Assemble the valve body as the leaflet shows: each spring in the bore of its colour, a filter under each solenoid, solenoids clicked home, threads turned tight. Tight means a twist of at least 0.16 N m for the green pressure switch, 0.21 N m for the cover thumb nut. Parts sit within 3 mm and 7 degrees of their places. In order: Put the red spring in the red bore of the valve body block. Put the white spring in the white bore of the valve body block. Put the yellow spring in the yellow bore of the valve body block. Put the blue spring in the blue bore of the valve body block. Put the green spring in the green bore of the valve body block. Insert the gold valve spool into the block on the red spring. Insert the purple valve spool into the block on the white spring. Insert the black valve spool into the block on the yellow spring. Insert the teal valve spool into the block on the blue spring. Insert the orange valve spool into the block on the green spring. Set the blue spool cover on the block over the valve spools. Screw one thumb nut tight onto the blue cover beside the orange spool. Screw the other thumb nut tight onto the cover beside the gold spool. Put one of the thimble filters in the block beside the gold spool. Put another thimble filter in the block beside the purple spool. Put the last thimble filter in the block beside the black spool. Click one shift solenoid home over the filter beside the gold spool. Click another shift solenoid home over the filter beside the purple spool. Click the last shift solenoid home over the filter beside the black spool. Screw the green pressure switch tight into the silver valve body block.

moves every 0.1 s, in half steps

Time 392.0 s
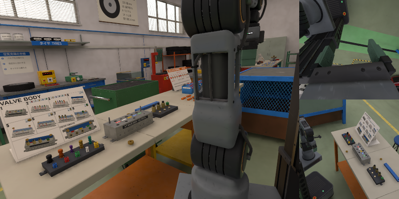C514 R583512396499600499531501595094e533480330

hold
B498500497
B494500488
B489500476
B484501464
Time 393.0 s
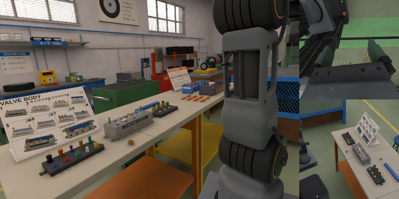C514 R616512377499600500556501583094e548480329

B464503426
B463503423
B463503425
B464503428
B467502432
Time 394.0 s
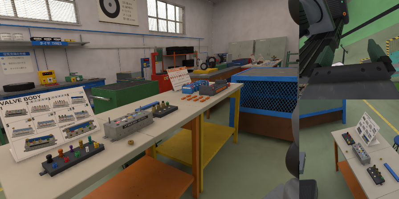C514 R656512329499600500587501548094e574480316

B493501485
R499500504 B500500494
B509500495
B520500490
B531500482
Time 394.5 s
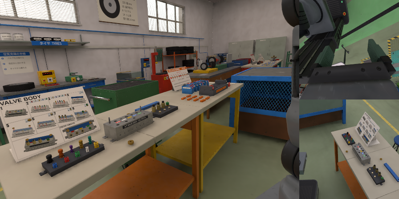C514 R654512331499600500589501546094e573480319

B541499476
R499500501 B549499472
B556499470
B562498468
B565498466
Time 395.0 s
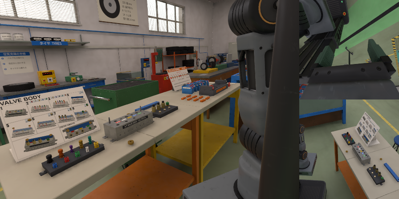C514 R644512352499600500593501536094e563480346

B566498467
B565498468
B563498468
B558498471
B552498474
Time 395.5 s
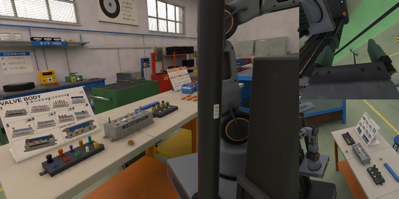C514 R635512377499600500597501525094e553480381

B545499479
B535499484
B524499489
B514499494
B506499502
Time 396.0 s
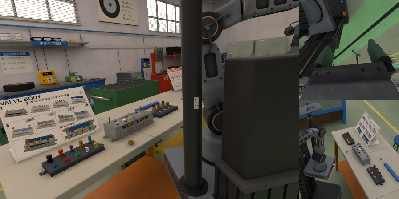C514 R632512388499600500598501520094e550480399

B505499512
B509500525
R499500504 B516500539
B521500550
B525501560
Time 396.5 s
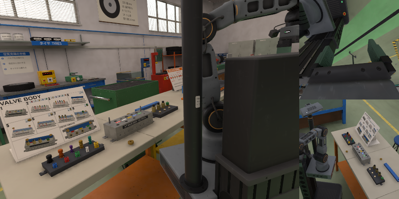C514 R629512403499600500595501532094e547480403

B529501569
B531502573
B533502577
B533502577
B532502574
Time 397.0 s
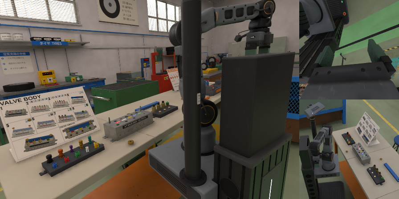C514 R615512436499600500582501557094e536480413

B530502570
R500500500 B527502563
B523502554
B518501542
B513501528
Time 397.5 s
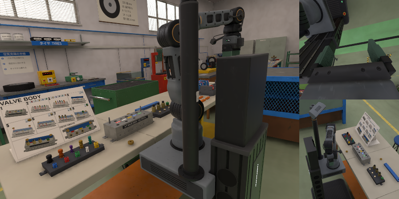C514 R599512457499600500569501572094e526480419

B508501515
R501500499
hold
hold
hold
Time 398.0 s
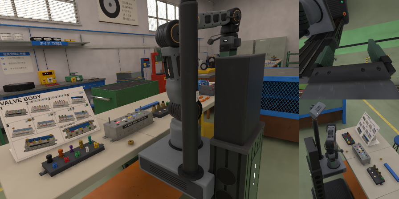C514 R598512458499600500568501574094e525480419

hold
hold
R490490499500500500460 B500500500
R476482497500500500460
R449492494500500500460
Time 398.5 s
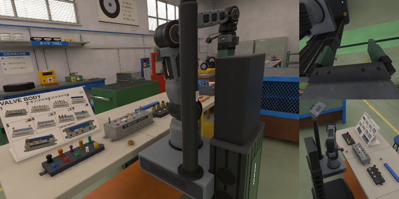C514 R594510458499600500568501573094e523480418

R424510492
R407524490500500500460
R402532487500500500460
R400536486501500501460
R401536484501500501463
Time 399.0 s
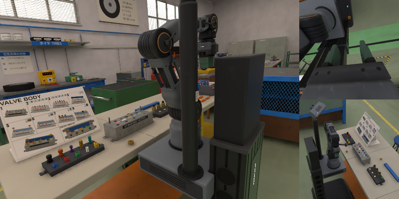C514 R568518454500600500568500573050e509488401

R400536483
R404536484
R431526487
R471510493
R493502502
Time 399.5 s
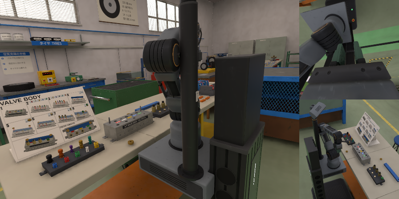C514 R551524451500600500568500573027e513499380

hold
hold
hold
R511500512
R523500528
R537502552
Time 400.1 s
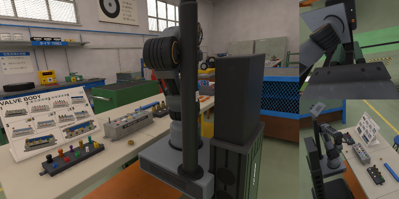C514 R553524454500600500568500573027e513496383

R547502571500498500500
R541506590
R528510600
R504512603
R480514600
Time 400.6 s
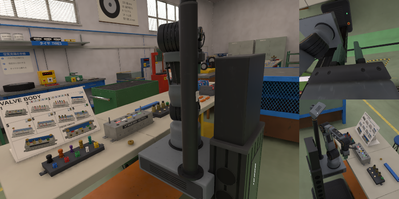C514 R562526478499600499567501574027e526483402

R453518589
R429520573501500501500
R410520553
R400520537
R395520519
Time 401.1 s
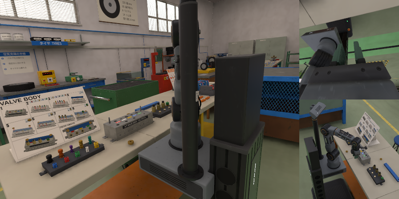C514 R542531496500600499567501574027e537480412

R391522508
R394522496
R394522486
R395524473
R399526466500498503500
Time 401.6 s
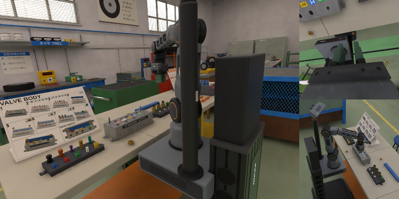C514 R514538494501600500567500574027e542479415

R400526462
R401526457500500503500
R402524453
R404524449
R406526446
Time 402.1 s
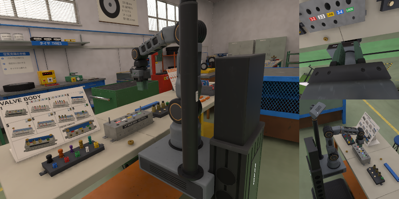C514 R487545483500600500567500574027e543479421

R409526443
R410526441
R413528438
R416528435
R418528432
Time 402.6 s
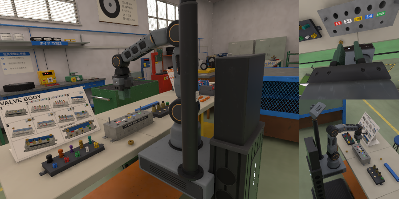C514 R463552467500600500567499574027e535479428

R420530431499498501500
R422530428
R425530425
R428530422
R430532422
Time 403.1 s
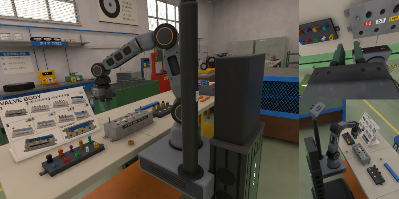C514 R443561448501600500566499575027e520481430

R433532419
R437532417
R439532416
R440534414
R440536414
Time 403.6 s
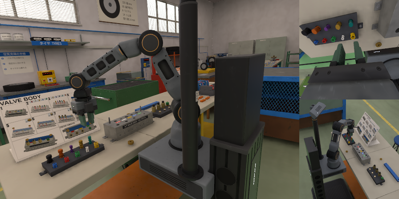C514 R425570426500600501566499575027e503487426

R444542415
R447546418
R452550425
R458552433
R469542451
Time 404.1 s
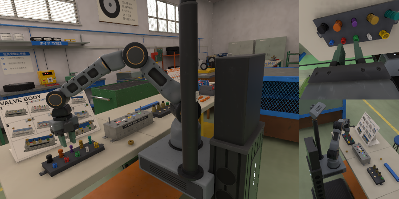C514 R411583405501600501566499575027e487498418

R481528467499498501500
R491512484
R497504495499500501500
hold
hold
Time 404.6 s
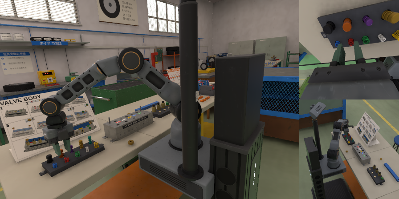C514 R409587401500600500566500575027e484501416

R503506500
R507516498
R510524498
R511528499
R507532501
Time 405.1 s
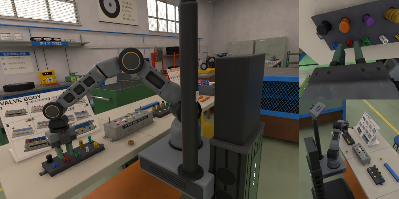C514 R411592400500600500566500575027e484501415

R501532501
R500522500
hold
hold
hold
R500498500500500500473
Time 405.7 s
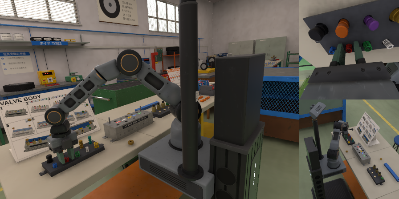C514 R411596400500600500566500575027e482503415

hold
hold
hold
hold
hold
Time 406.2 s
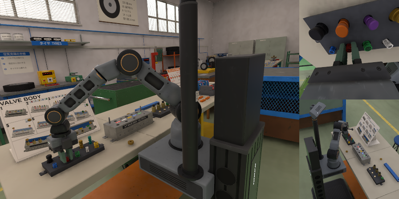C514 R411596400500600500566500575015e482502415

R500496500
R500478500
R502456504
R510446519
R519446536
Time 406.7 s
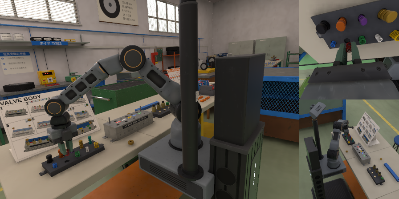C514 R412587403499600500566500575015e486499416

R530452559
R538460577
R543466587
R545468588
R545470588
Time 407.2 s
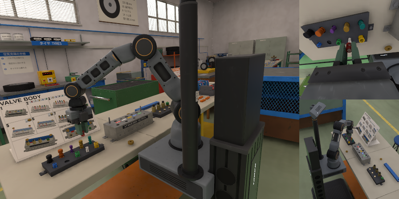C514 R423576425499600499566501575015e498489425

R546470589
R545470588
R545472588
R545474591
R546478592
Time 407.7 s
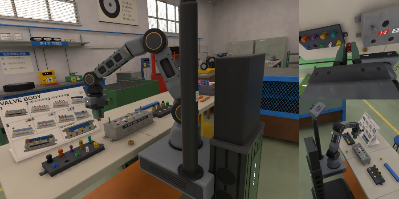C514 R435568449499600499566501575015e510484432

R546484592
R545494591
R540512581503500500500
R534528567
R521534543
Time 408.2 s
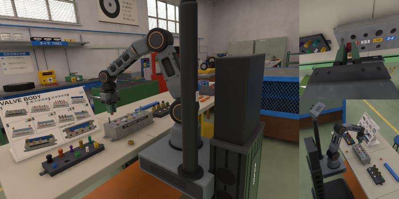C514 R446571470499600500566501575015e515483437

R510532519
R502520504
hold
R500502500
hold
R500502500
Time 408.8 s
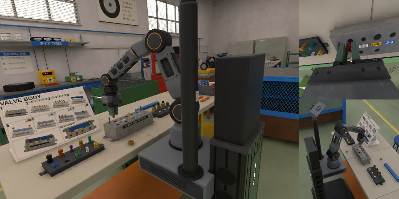C514 R447575471499600500566500575015e514483438

R506516500
R510532498
R508540497
R503536500
R500522500
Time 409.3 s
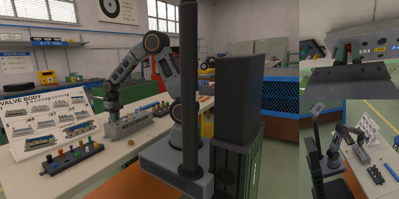C514 R448583471499600500566500575015e511484439

hold
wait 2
R500500500500500500510
R500500500500500500509
hold
hold
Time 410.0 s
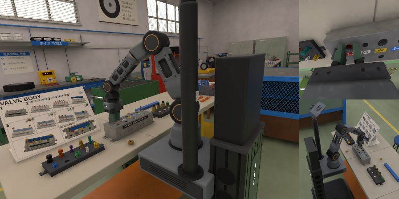C514 R448583471499600500566500575025e511485440

R500498500
R500486500
R500470500
R500460500
R500454500
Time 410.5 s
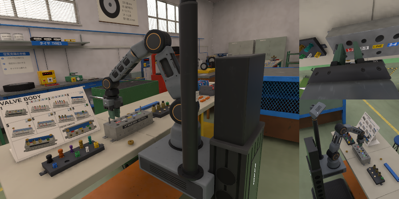C514 R448578471499600500566500575024e513483438

R498456493
R493462483
R484480461
R474498436
R467516420
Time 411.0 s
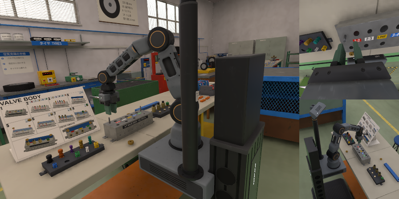C514 R445570462499600500566500575024e516482435

R462526413
R461530412
R464532411
R464532411
R462532410
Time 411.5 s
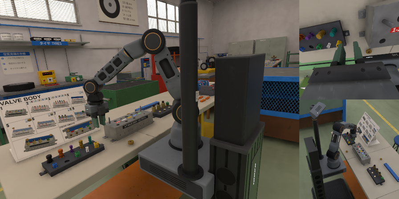C514 R435578438500600501566500575024e507485430

R461536412497500500500
R464540417
R472546432
R480550453
R489550477
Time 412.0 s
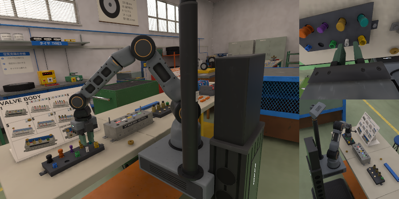C514 R426589418500600500566500575024e496491423

R497542495
R500524500
hold
R500500500
hold
R500500500500500500476
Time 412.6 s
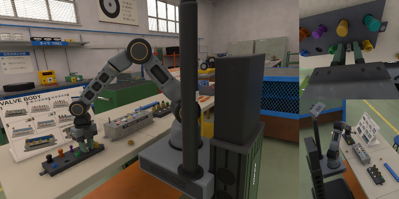C514 R426595418500600500566500575024e493493423

hold
hold
hold
hold
hold
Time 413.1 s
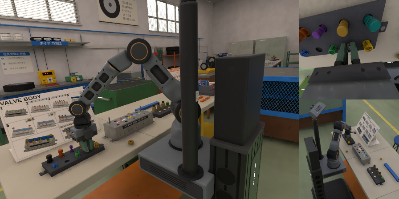C514 R426595418500600500566500575011e493493423

R501496501
R501482501
R502464504
R510452519
R519446541
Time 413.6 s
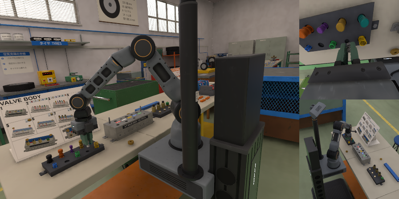C514 R427587421500600500566500575011e497490424

R534450567
R542458585
R544462595
R547466598
R547468598
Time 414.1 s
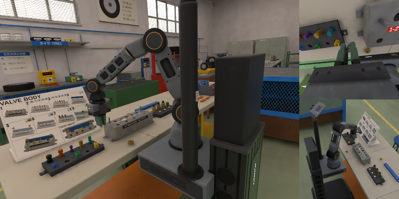C514 R439576444499600499566501575011e510484431

R547470598
R547472598
R547478598
R547490598
R544504592
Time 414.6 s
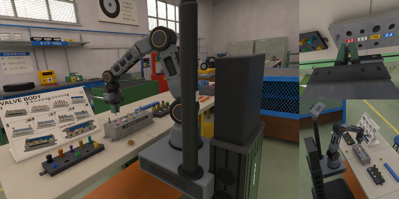C514 R452570471499600499566501575011e518482436

R532524569504500498500
R519540541
R508544518
R500538506500500500500
R500534500
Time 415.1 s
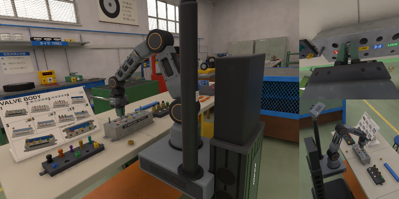C514 R455580479500600500566500575011e515483440

R500528500
R500516500
hold
hold
R500500500500500500510
R500500500500500500509
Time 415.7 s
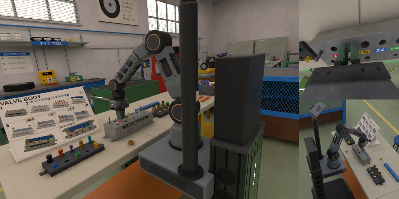C514 R455583479500600500566500575011e514484442

hold
hold
R500496500500500500510
R500482500
R498468493
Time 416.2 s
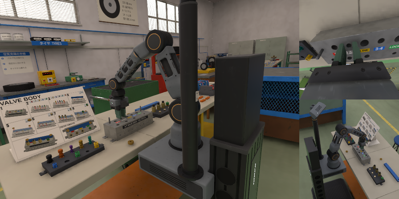C514 R455580478500600500566500575022e514484441

R488456471
R479452446
R467466423
R462484407
R457500400
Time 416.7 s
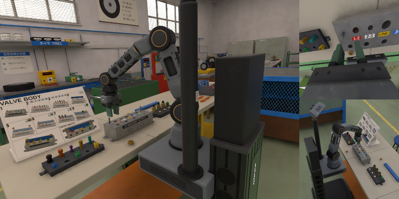C514 R447572460500600501566499575031e518482434

R459508399
R459516402
R459524402
R461538406
R464552414
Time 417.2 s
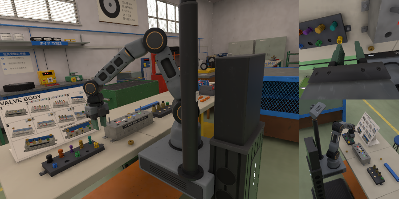C514 R437579433500600501566499575031e510484429

R472566438
R485572463
R495562485
R498546496499500501500
R500526500
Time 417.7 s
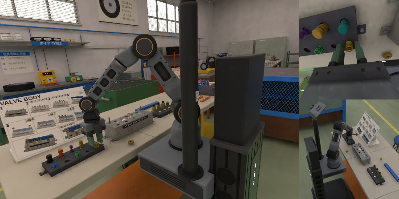C514 R434594426500600501566499575031e499489426

hold
hold
hold
R500500500500500500469
hold
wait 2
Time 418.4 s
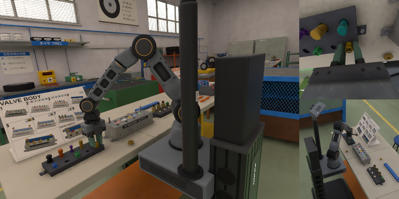C514 R434594426500600501566500575020e498489426

hold
hold
R500490500
R500474500
R503454508
